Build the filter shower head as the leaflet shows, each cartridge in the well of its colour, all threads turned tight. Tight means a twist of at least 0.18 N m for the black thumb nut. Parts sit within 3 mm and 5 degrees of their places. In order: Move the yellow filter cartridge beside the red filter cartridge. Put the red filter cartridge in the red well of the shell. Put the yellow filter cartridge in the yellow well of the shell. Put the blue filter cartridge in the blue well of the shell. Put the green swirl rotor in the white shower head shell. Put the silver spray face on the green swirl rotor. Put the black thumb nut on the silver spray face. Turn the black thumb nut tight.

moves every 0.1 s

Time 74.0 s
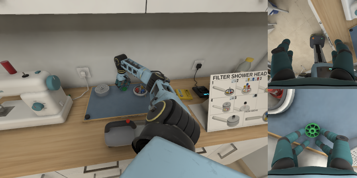C539 R477625408500600500420500440034t519475630i519525630m481514628r481486628e526573349 L377523246500600500543500590112t519566631i519434631m481434631r481566631e424505198 E436540

R501487498t500509499i500488498m500494499r500506499
R504473497500498500500t500508499i500489498m500498500r500502500
R513462493500487500500t500504500i500493499m500504502r500496502
R525460489500474500500t500499500i500500501m500511503r500489503
R535466485500462500500
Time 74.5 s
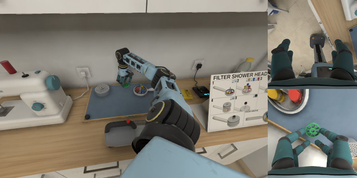C539 R482613406500600500433500426036t519475631i519527631m481517629r481484630e532568349 L378523246500600500543500590112t519566631i519434631m481434631r481566631e425505197 E436540

R539472482500455500500
R540479480500452500500t500501500i500497499m500503501r500497501e540409487
R541483479499453500500t500504500i500493498m500497500r500503500
R538489481499461500500t500506499i500489497m500492498r500507498
R532494486499471500500i500491498m500493498
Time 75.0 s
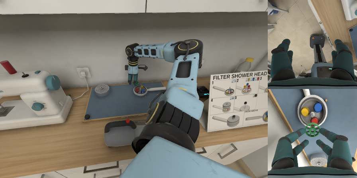C539 R498606399500600501492501400035t519475631i519526631m481517630r481483630e548537344 L377523246500600500543500590112t519566631i519434631m481434631r481566631e424505198 E436540

R520498491499482500500i500493498m500496499r500503499
R511500495499490500500t500504499i500495499m500501500r500499500
Rt500503500i500496499m500503501r500497501
Rt500502500i500497499m500504501r500496501
Rm500504501
